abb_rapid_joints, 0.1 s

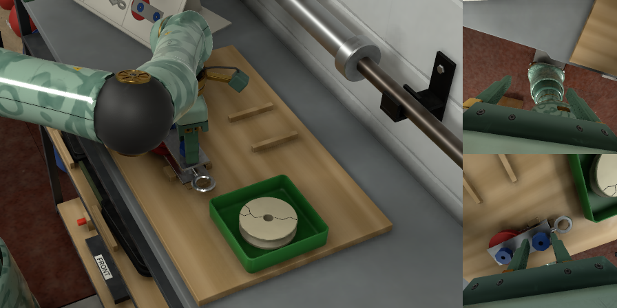R joints 110 60 -116 118 -119 85 -131, 441 -278 72, 4 1 -100, -27 -96 -2, 42. L joints 120 43 -94 140 139 -103 127, 316 146 201, 0 0 -100, 0 -100 0, 110. Torso joints 286. Camera 14 -1127 909, 38 64 -67, 86 -50 2
T_ROB_R: MoveAbsJ [110.4,59.5,-115.6,118.1,-119.0,84.9,-130.6], vmax, fine, tool0;
T_ROB_R: g_MoveTo 42.5;
T_ROB_L: MoveAbsJ [119.6,43.4,-94.4,139.9,138.6,-102.7,127.3], vmax, fine, tool0;
T_ROB_L: g_MoveTo 110.0;
Set_torso [285.9];

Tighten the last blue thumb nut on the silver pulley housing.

T_ROB_R: MoveAbsJ [112.8,58.6,-119.0,117.6,-117.0,82.6,-153.2], vmax, fine, tool0;
T_ROB_L: MoveAbsJ [119.2,43.4,-94.5,139.8,138.2,-102.6,127.2], vmax, fine, tool0;
Set_torso [287.4];
